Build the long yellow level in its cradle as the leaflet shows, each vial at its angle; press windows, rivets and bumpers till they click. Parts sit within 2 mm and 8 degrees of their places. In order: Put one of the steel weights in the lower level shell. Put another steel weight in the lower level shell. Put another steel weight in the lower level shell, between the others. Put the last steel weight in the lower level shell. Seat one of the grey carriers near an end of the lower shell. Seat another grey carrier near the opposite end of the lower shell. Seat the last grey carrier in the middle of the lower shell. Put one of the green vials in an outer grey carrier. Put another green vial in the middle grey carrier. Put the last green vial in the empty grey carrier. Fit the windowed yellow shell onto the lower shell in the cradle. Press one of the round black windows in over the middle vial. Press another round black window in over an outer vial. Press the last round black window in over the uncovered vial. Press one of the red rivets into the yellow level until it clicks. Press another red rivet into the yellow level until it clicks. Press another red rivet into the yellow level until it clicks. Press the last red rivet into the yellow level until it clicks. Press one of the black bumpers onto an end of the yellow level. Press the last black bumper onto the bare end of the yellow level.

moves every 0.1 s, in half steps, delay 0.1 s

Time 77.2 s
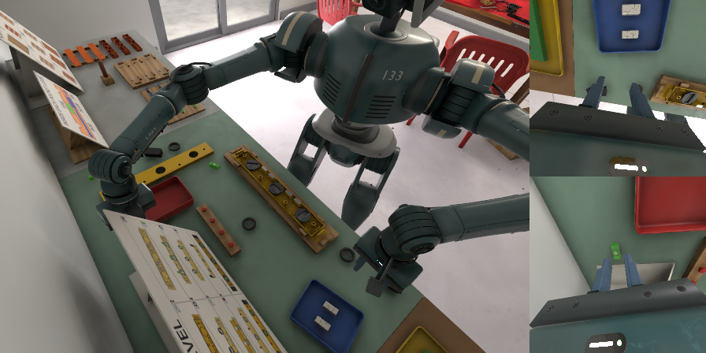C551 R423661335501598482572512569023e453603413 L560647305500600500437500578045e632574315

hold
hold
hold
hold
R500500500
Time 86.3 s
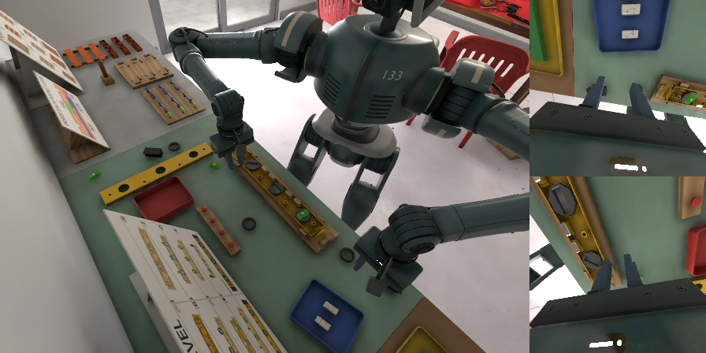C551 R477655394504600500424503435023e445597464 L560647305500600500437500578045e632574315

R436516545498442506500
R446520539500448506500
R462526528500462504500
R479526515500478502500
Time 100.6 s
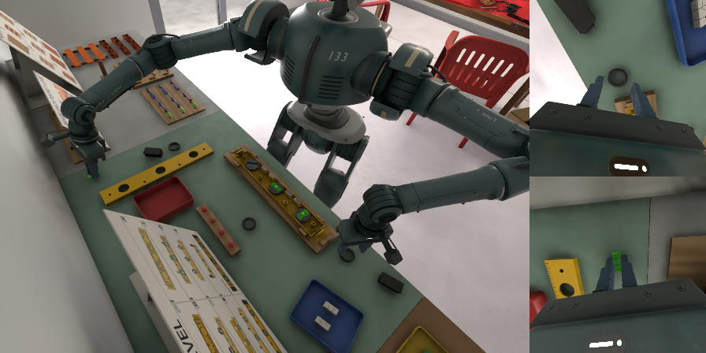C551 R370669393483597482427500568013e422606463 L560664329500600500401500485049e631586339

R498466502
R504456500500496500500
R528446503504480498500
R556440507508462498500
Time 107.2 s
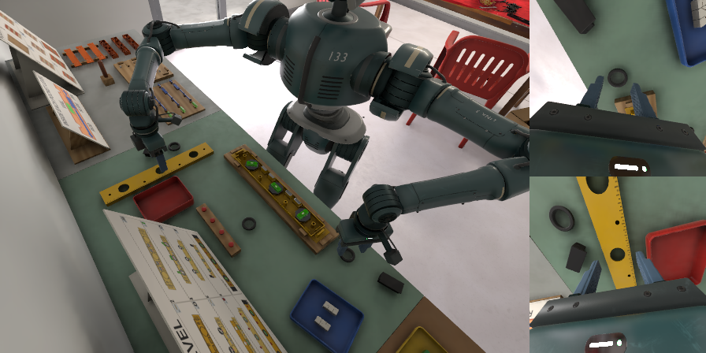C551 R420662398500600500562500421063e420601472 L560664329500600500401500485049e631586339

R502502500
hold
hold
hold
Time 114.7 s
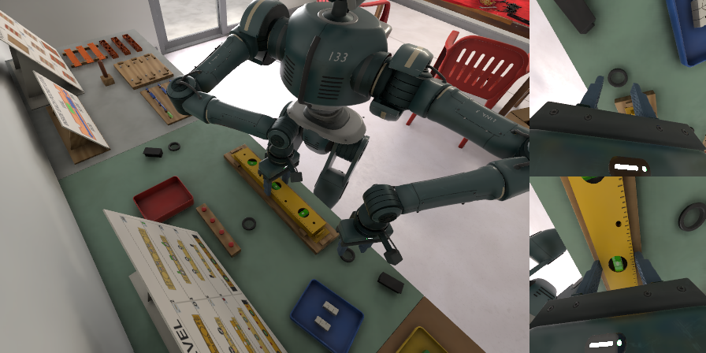C551 R511665378499600501422499437058e448613417 L560664329500600500401500485049e631586339

R500478500
R500466500
R496460496
R479460473
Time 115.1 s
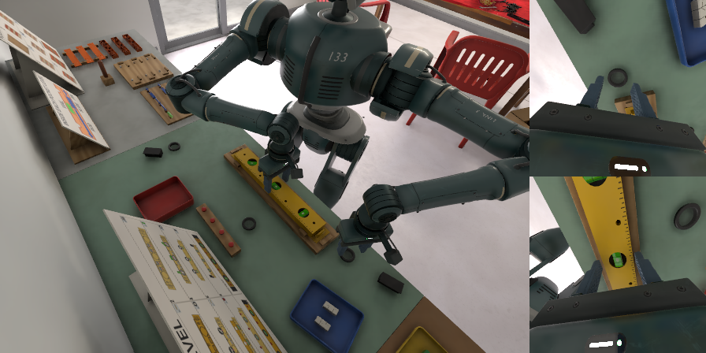C551 R511660378499600500422499437058e448609416 L560664329500600500401500485049e631586339

R461466448500500500491
R446486425500500498500
R437506411
R439524411
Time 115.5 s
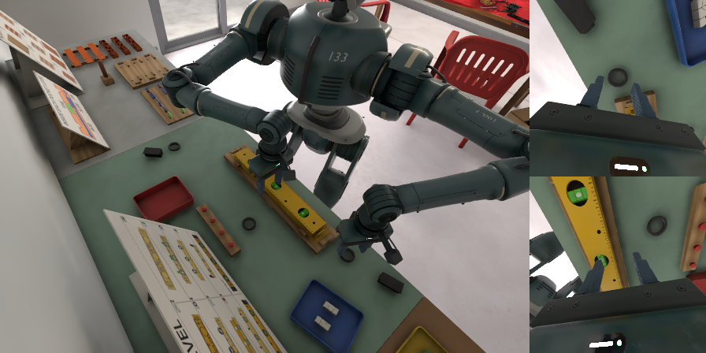C551 R501654365500600501422500437049e447605415 L560664329500600500401500485049e631586339

R446536423498502500500
R466542452
R485540479498500500500
R496524494
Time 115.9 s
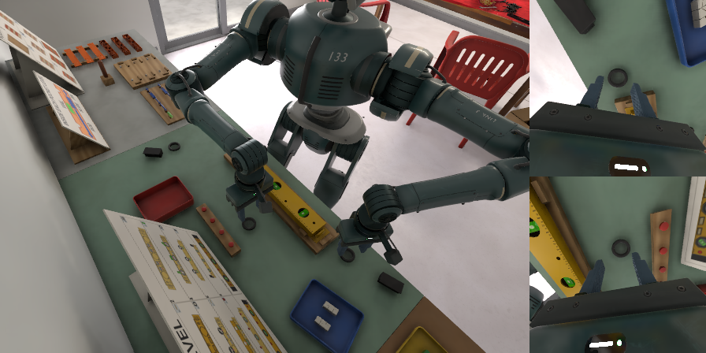C551 R491662352500600501421501438049e450608414 L560664329500600500401500485049e631586339

R500508498
hold
hold
hold
hold
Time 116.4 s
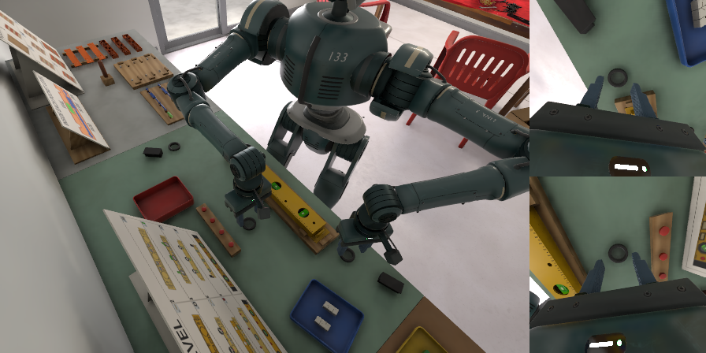C551 R491664351500600500422500438049e450608414 L560664329500600500401500485049e631586339

hold
R498510500
R498522498
R498528498
R500528498
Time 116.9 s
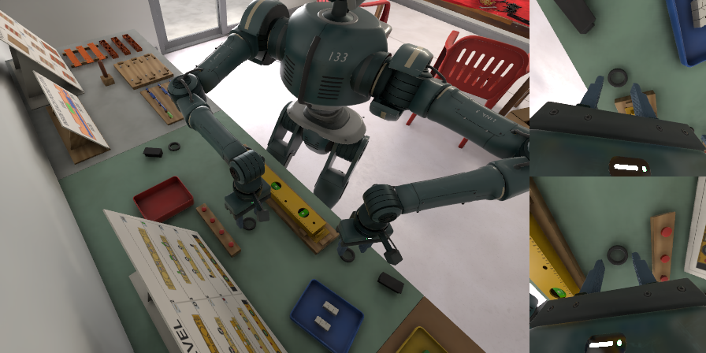C551 R491668351500600500422500438049e450610414 L560664329500600500401500485049e631586339

R500522500
R502516500
hold
hold
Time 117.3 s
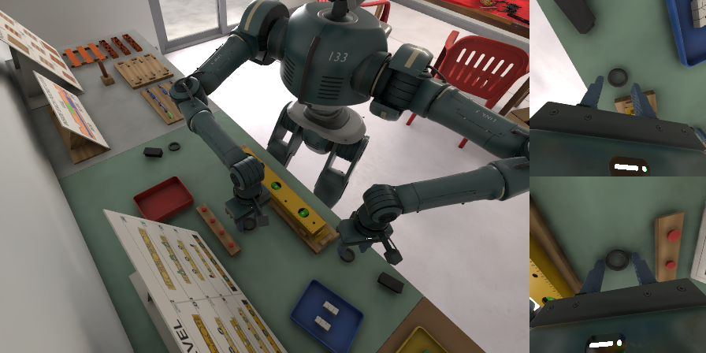C551 R491672351500600500422500438049e451612414 L560664329500600500401500485049e631586339

R500500500500500500479
hold
hold
hold
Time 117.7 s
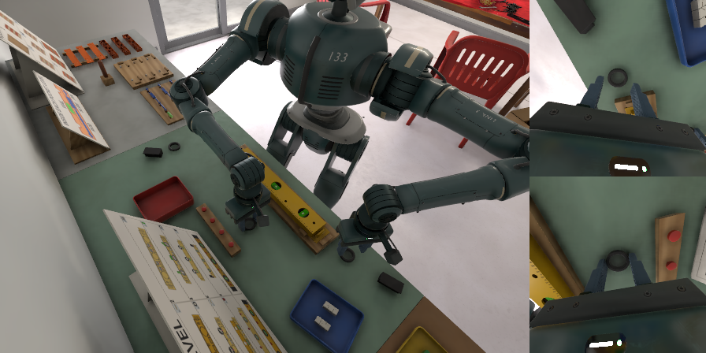C551 R491672351500600500422500438038e451612414 L560664329500600500401500485049e631586339

hold
hold
R500490500
R500478500
R498466500
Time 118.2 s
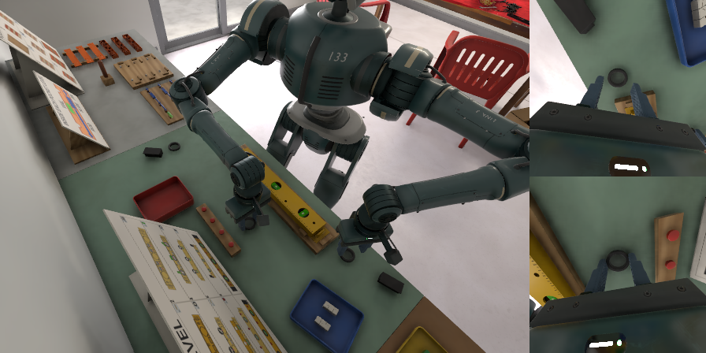C551 R491669351500600500422500438038e451610414 L560664329500600500401500485049e631586339

R500458504
R511446519
R526440539
R545456566
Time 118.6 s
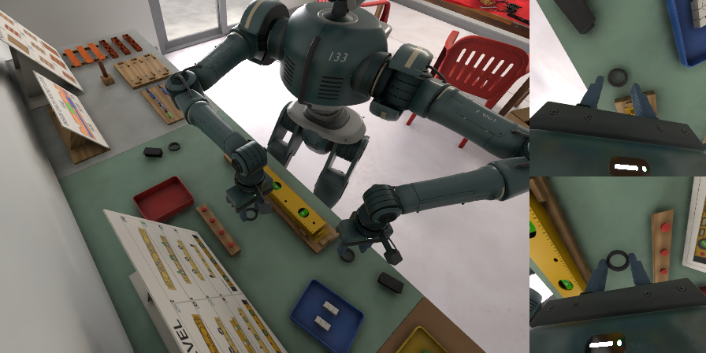C551 R494658355500600500422500438038e448606415 L560664329500600500401500485049e631586339

R562478587
R563496591
R558506583
R543514560
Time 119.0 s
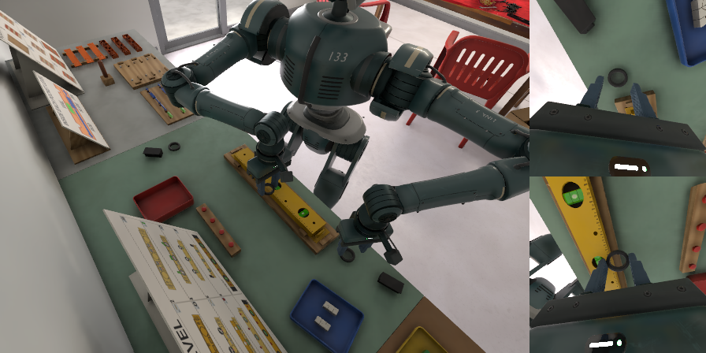C551 R507656374500600499422500438038e446607417 L560664329500600500401500485049e631586339

R526518537
R513514517
hold
hold
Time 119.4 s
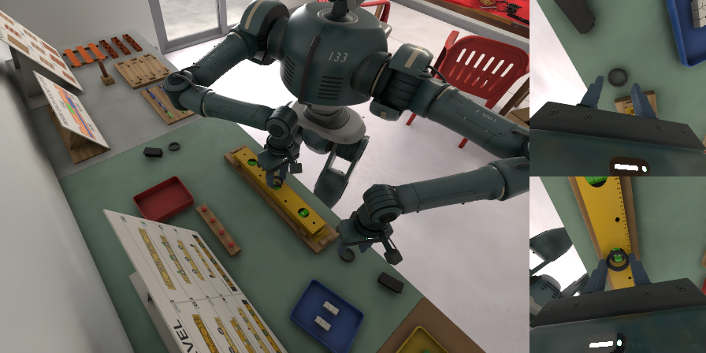C551 R511658379500600500422500438039e447609417 L560664329500600500401500485049e631586339

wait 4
R500506498498500500500
R502510498
R502510498
R500508500
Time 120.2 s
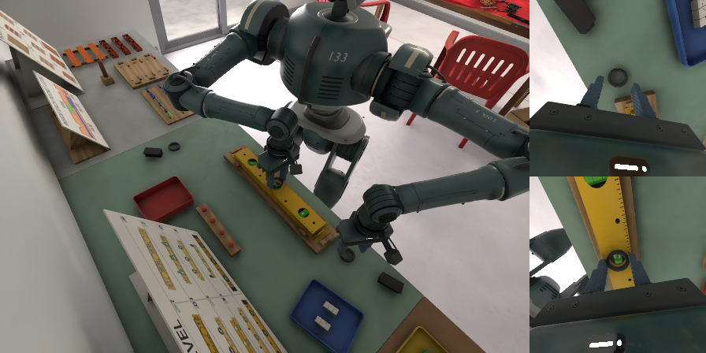C551 R511660378500600499422500438039e447609417 L560664329500600500401500485049e631586339

R500508500
R500510500
R500510500
R500510500
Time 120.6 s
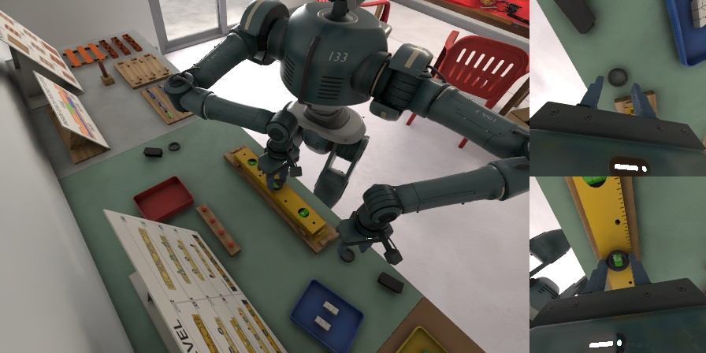C551 R511662378500600499422500438039e447610417 L560664329500600500401500485049e631586339

R500510500
R500514500
R500516500
R500520500
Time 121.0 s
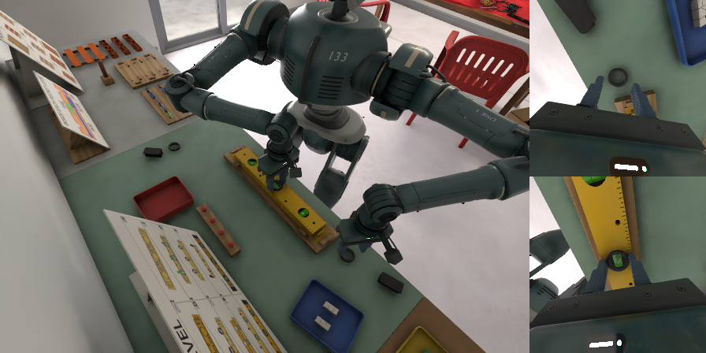C551 R511662378500600499422499438039e447611417 L560664329500600500401500485049e631586339

hold
R500516500
R500510500
R500504500
R500502500
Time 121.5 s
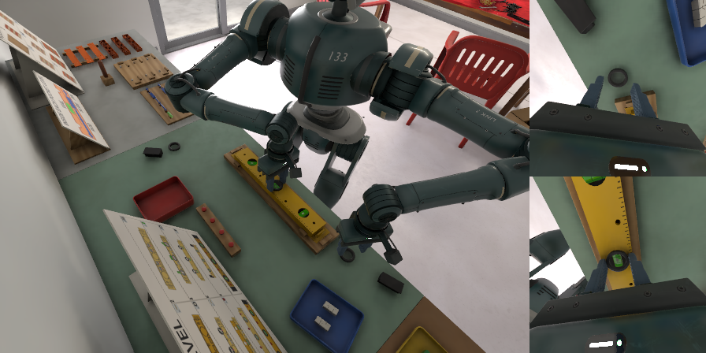C551 R511662378500600499422499438039e447611417 L560664329500600500401500485049e631587339

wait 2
L500508500
L500518500
L498526500
L500528502
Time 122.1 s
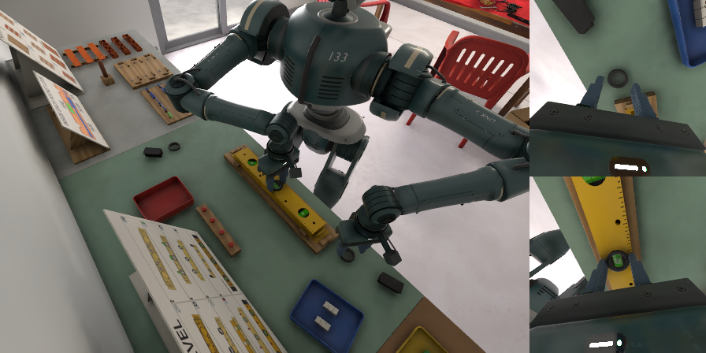C551 R511662378500600499422499438039e447611417 L560667329500600500401500485049e630587338

L500524500
L500516500
L500508500
hold
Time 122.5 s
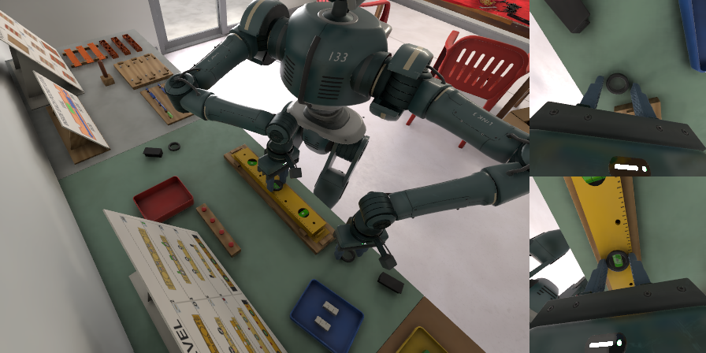C551 R511662378500600499422500438039e447611417 L560671329500600500401500485049e629588338

hold
R500502500500500500510 L500500500500500500480
R500502500500500500506
hold
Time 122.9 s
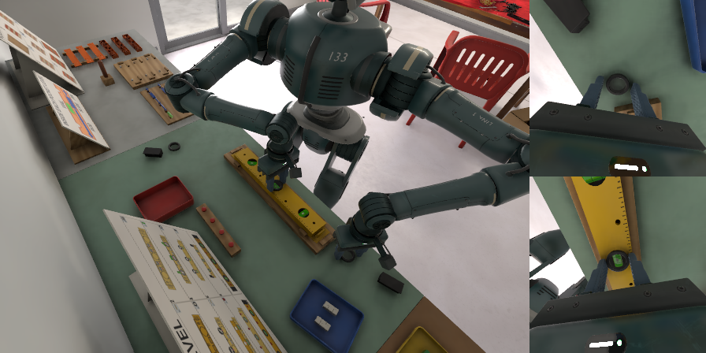C551 R511663378500600499422499438046e447611417 L560671329500600500401500485044e629588338

hold
hold
hold
R500490500 L500490500
R500480500 L500478500
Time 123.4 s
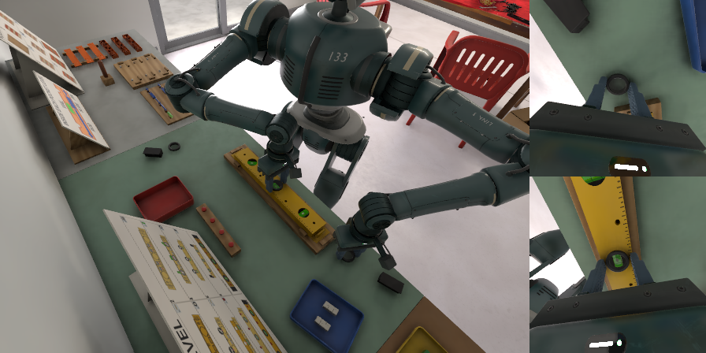C551 R511663378500600499422500438045e447610417 L560671329500600500401500485038e629588338

R500468500 L500468500
R494460504e496488500 L498460502
R471460517500506500500 L487450513e496482500
R442466531500512500505 L473448527e486476493
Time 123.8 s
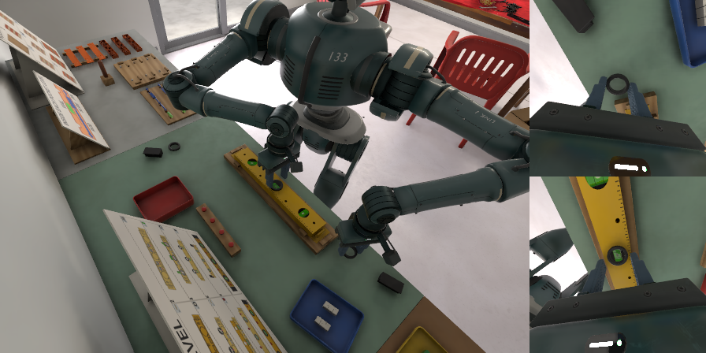C551 R510655379500600499421500438045e444607418 L560663329500600500401500484038e630586339

R418480544500514500500 L452462546e463474480
R403494553502516502500 L435478561
R399502555502518500500 L428490570
R399508555500518500500 L428498570
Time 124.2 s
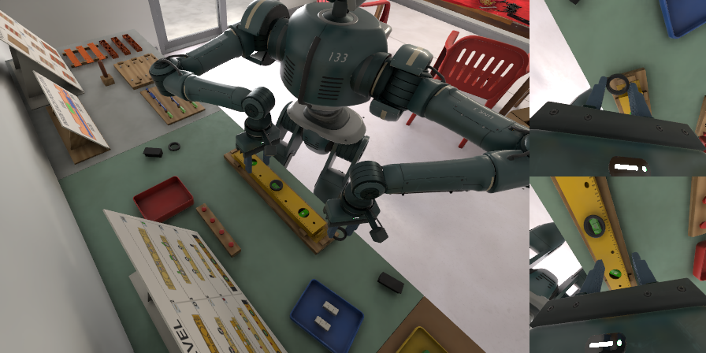C551 R491651389500600499415499448050e430606437 L548656340500600500401500485038e617581333

R399508557500516502500 L433504565
R399508557502516502500 L443506553
R397508555502518500500 L460510538e442496489
R399508555502518500500 L475512523e464496494
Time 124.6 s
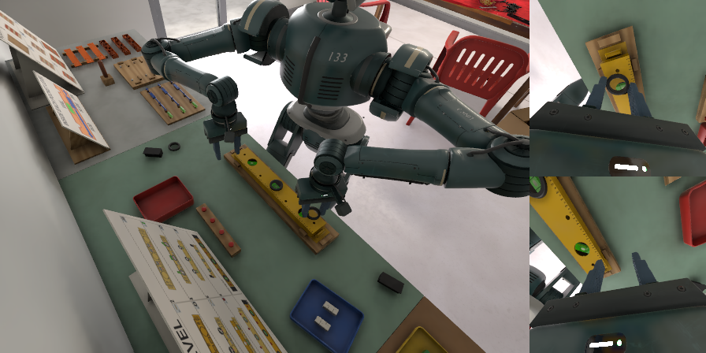C551 R468653402500600499408500460050e421604464 L534656353500600500401500485038e600579328

R399508555502518502500 L489508511
R399508555500518500500
R399510555500516500500 L500500500
R401514555502516502500
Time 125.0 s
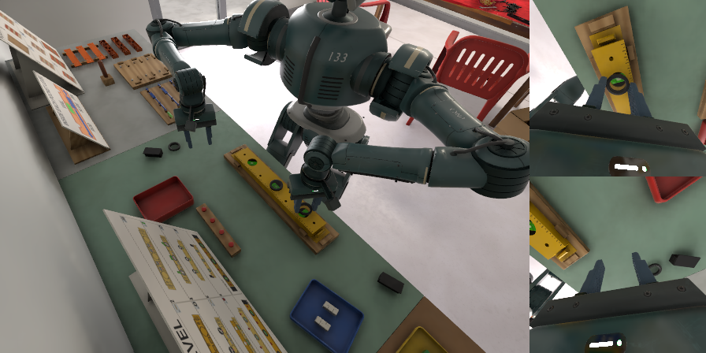C551 R446654415500600499404500473050e422601489 L532658355500600500401500484038e597579328

R409522549502516502500
R422530542500514500500
R446534529500510500500
R473532515500506500500
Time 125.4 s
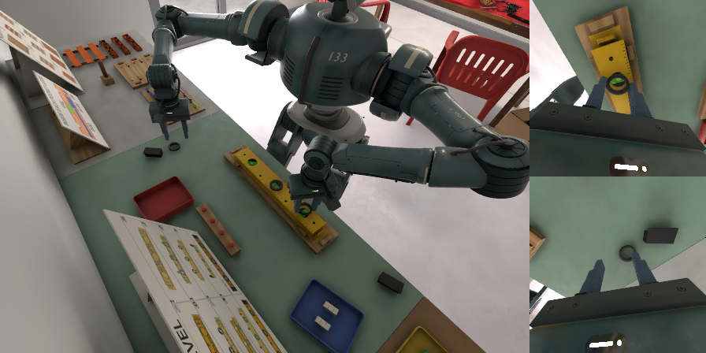C551 R427660426500600500401500484050e425599500 L532658355500600500401500485038e597579328

R490520503500504502500
R498506500
R502502500500500500500
hold
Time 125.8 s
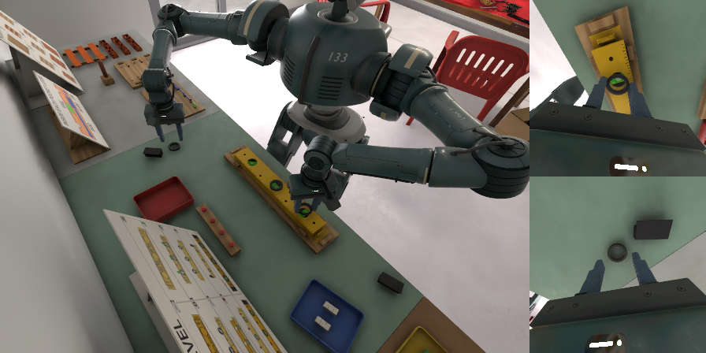C551 R425663427499600500401499486050e426599501 L532658355500600500401500485038e597579328

R500500500
L498506498
L498510498
L498510500502500502500
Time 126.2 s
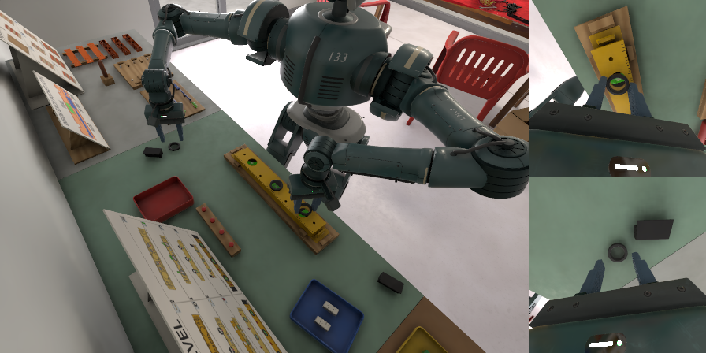C551 R425664427500600500401500486050e426599501 L532659355500600500401500485038e597580328

L500506500
L500508500500500500500
L500510500
L500510500
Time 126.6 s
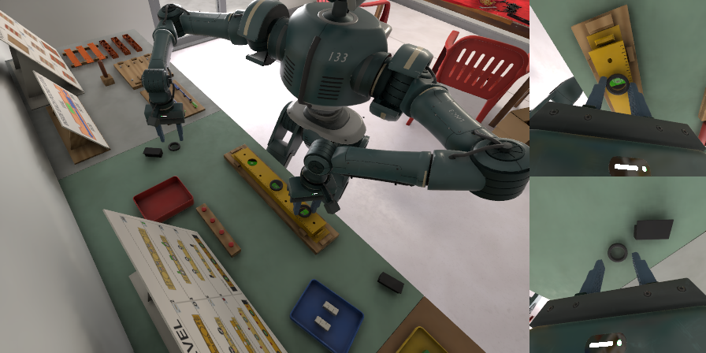C551 R425663427500600500401500486050e426599501 L532661355499600500401499485038e597581328

L500510500
L500510500
L500514500
L500516500
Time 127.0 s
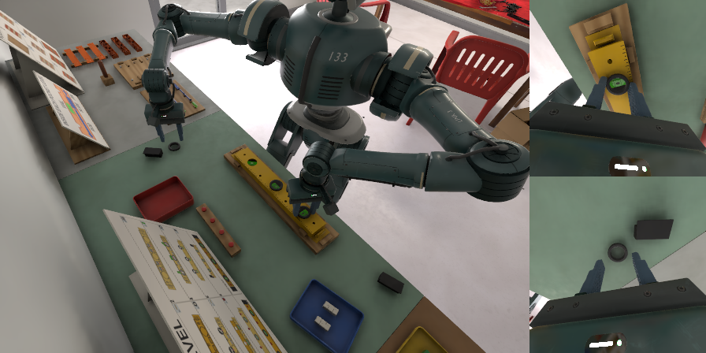C551 R425663427500600500401500486050e426599501 L532662355499600500401499485038e597581328

L500518500
L500518500
L500516500
L500510500
L500504500
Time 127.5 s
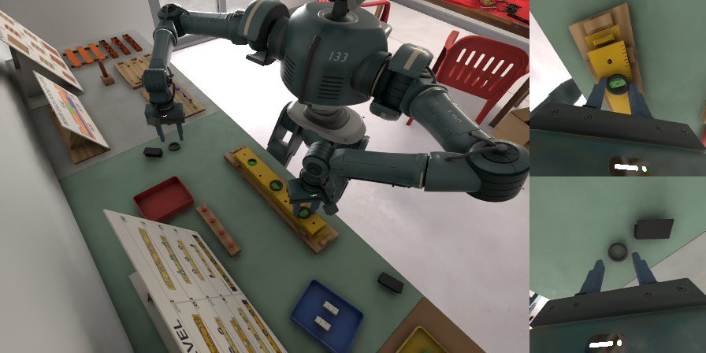C551 R425664427500600500401500486050e426599501 L532662355500600500401500485038e597581328

L500502500
hold
hold
R500510498
R498522496
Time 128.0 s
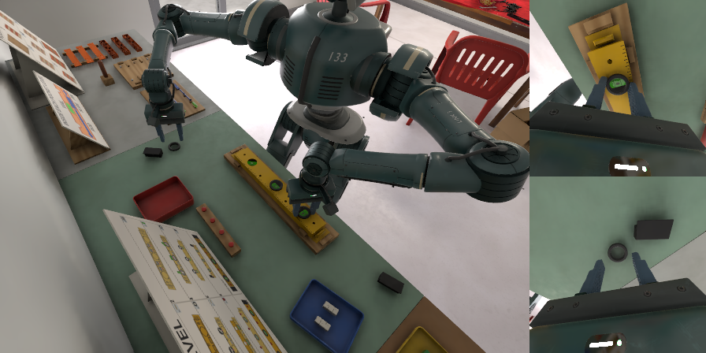C551 R425664427500600500401500486050e425599501 L532662355499600500401500485038e597581328

R498530498
R500528500
R500522500
R500516498e498498496
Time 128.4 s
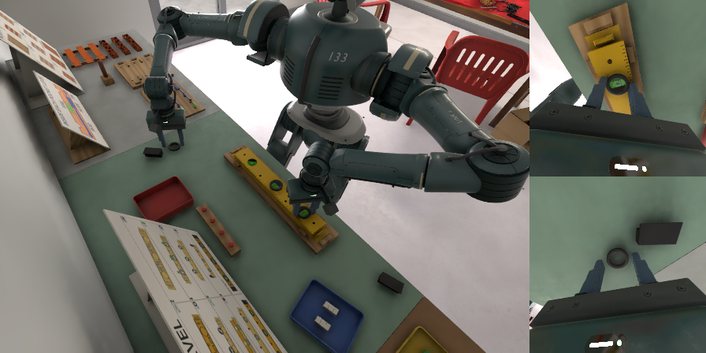C551 R425670427500600500401500486050e425601500 L532662355499600500401500485038e597581328

R500508498
hold
R500500500500500498500
R500500500500500498479 L500502500500500500510
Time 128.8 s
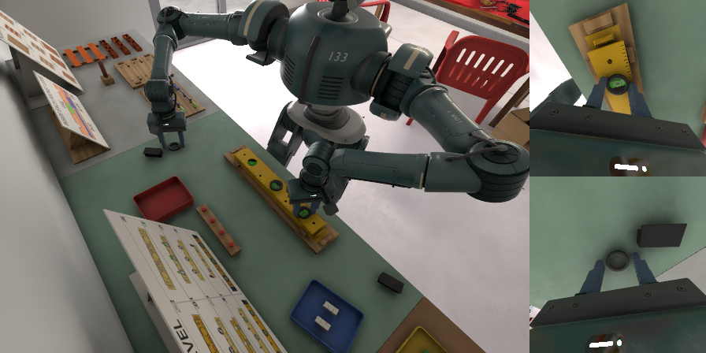C551 R425671426500600500401500486050e425600499 L532662355499600500401500485038e597581328

L500502500500500500506
hold
hold
hold
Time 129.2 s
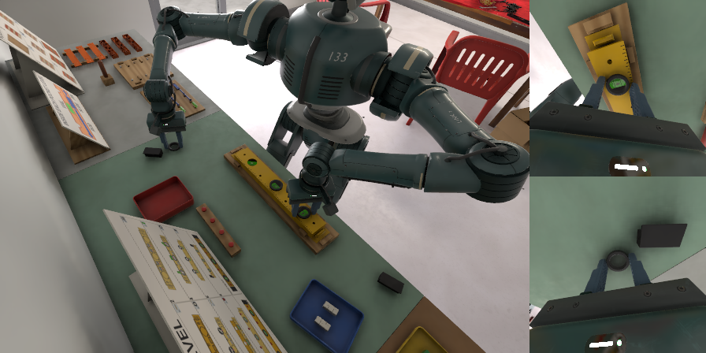C551 R425671426500600500401500486038e425601499 L532662355500600500401500485044e597581328

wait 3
R500490500 L500490500
R500480500 L500480500
R500468502 L502468500
R504460500 L496460498500498500500
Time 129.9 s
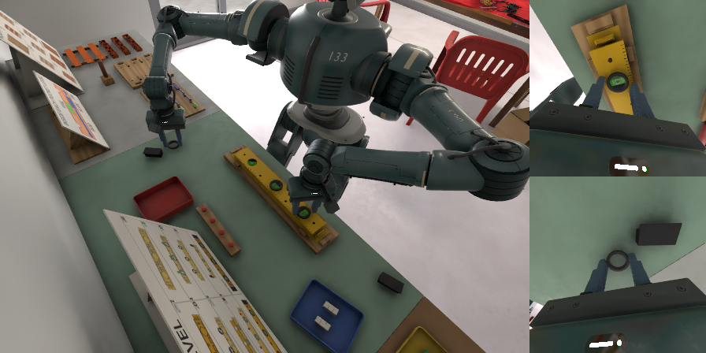C551 R425667426500600500401500486038e425599500 L532658355499600500401499485044e598580328

R522450493 L475462489500486500500
R547448484 L449470477500474500479e462480500
R576462472 L428486466500466500500e438486501
R598478465 L412498459500460500500e422498502
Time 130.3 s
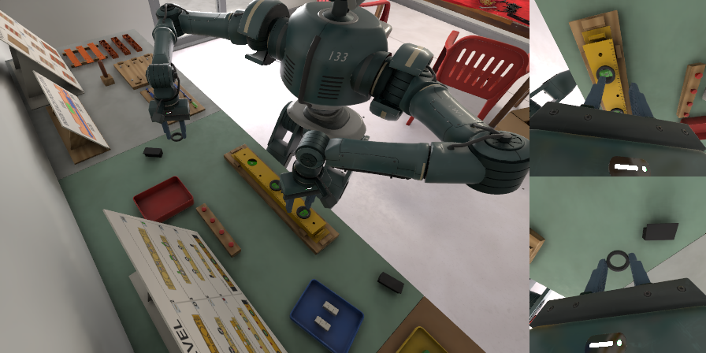C551 R435657423500600500401500486038e424599497 L521652350499600500405499468033e590576328

R606490463 L406508459502458500500e418508504
R608496462500498500500 L404512457500456500500
R608500464 L406516457500456500500
R608500464e498522394 L406516457500458502500
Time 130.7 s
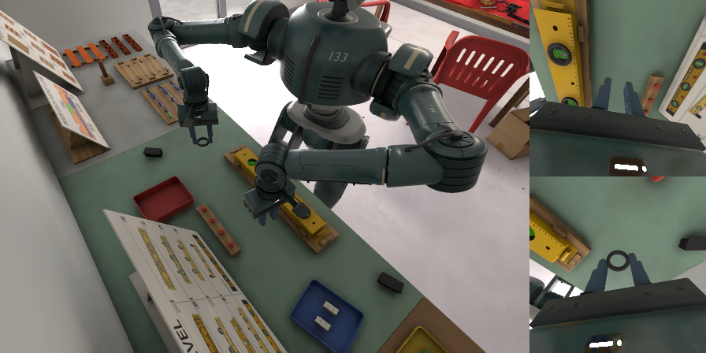C551 R459655414499600500401499485038e421604478 L501654341500600501421501438023e572578330

R608502462e506520384 L412518459498460502500
R606502461 L428518466498466500500
R602504465 L447518475500476500500
R588508471 L469518484500488502500
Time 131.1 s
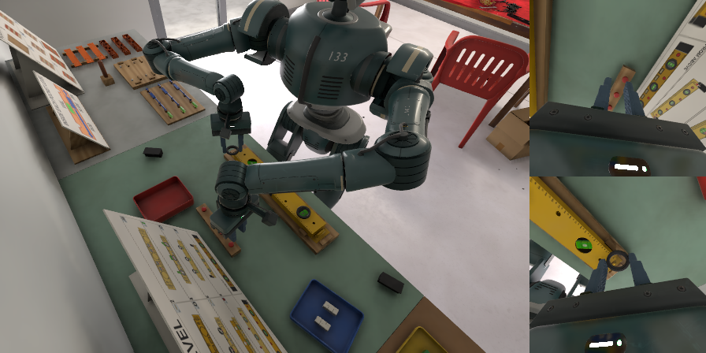C551 R482656406499600500401499485038e425609452 L485658333501600501439501421023e557583334

R565512477 L484512493498494502500
R541512484
R520510493
hold
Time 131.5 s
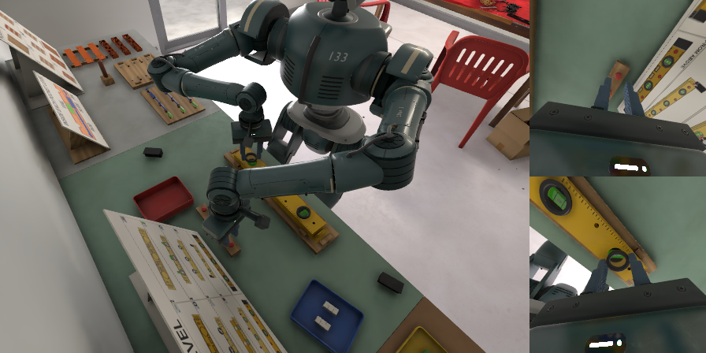C551 R492658402499600500401499485038e430612441 L483659332500600500441500419023e555585335

hold
hold
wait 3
R500504500500502498500
R500510498500502496500
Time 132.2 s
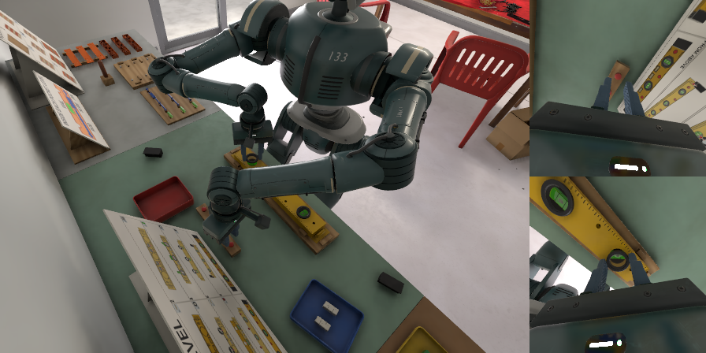C551 R493659402500600500401500486038e430612441 L483659332500600500441500419023e555585335

R500508498
R500506500
R500506500
R500508500
